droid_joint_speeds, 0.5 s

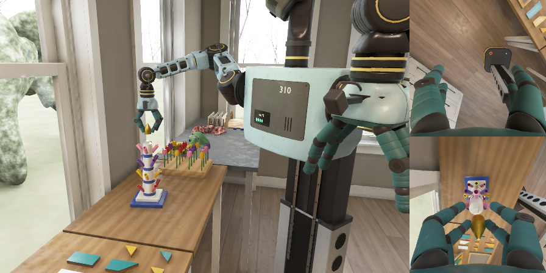R joints 48 126 -64 108 -70 74 20, 256 -573 327, 0 1 -100, -82 57 0, 40, tips 19 -28 131, 19 28 131, -19 20 130, -19 -19 130. L joints 107 91 -73 132 -66 114 -44, 297 331 450, 0 0 -100, 0 -100 0, 112, tips 19 66 131, 19 -66 131, -19 -66 131, -19 66 131. Torso joints 811. Base. Camera 670 518 604, -52 -81 -26, -84 53 1

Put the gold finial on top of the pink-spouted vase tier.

[-0.02, -0.03, -0.05, -0.01, -0.02, -0.07, 0.00, 0.64, 0.000, 0.000, 0.000, 0.000, 0.000, 0.000, 0.000, 0.000, 0.000, 0.000, 0.000, 0.000, 0.00, 0.00, 0.00, 0.00, 0.00, 0.00, 0.00, 0.00, 0.000, 0.000, 0.000, 0.000, 0.000, 0.000, 0.000, 0.000, 0.000, 0.000, 0.000, 0.000, 0.000, 0.000, 0.000, 0.000]
